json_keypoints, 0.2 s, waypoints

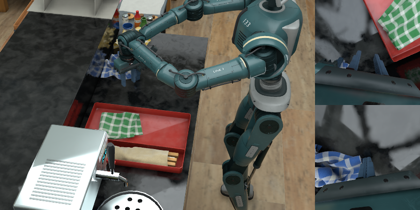R 573 42 14, 1 0 -100, -71 70 0, 0. L 579 199 115, 1 0 -100, 71 70 1, 38. Base. Camera 244 1690 1359, 10 -73 -67, -99 -15 1
{"right": {"points": [572.5, 42.1, 133.6, 580.3, 35.3, 13.6, 566.1, 49.4, 13.5]}, "left": {"points": [577.5, 198.6, 234.7, 599.3, 219.6, 115.0, 558.0, 178.7, 114.4]}, "base": [0.0, 0.0, 0.000]}

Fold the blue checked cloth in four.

{"right": {"points": [548.9, 48.3, 132.1, 558.5, 40.2, 12.1, 540.8, 57.6, 12.1]}, "left": {"points": [578.7, 198.4, 234.9, 600.5, 219.4, 115.2, 559.1, 178.5, 114.6]}, "base": [0.0, -0.3, 0.000]}
